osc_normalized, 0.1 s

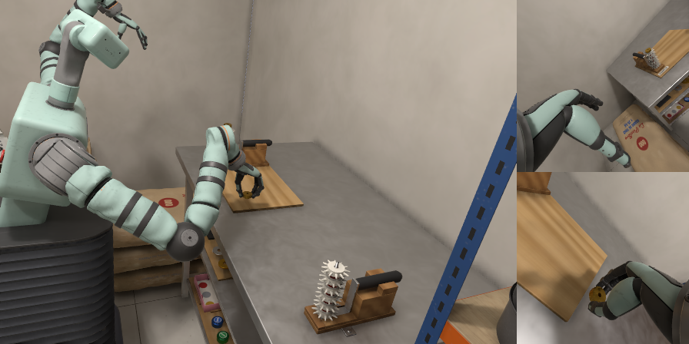R 588 -167 68, 0 0 -100, 100 -6 0, 22, tips 13 22 104, 18 57 105, 4 56 105. L 330 454 374, 0 0 -100, -100 0 0, 81, tips 13 10 103, 18 -89 104, 3 -89 105. Base. Camera 175 -1086 619, 39 82 -43, 92 -38 11

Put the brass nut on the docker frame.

[0.002, -0.137, 0.062, 0.007, -0.003, -0.035, 0.82, 0.000, 0.000, 0.000, 0.000, 0.000, 0.000, 0.000, 0.000, 0.000, 0.000, 0.000, 0.000, 0.000, 0.000, 0.000, -1.00, 0.000, 0.000, 0.000, 0.000, 0.000, 0.000, 0.000, 0.000, 0.000, 0.000, 0.000, 0.000]
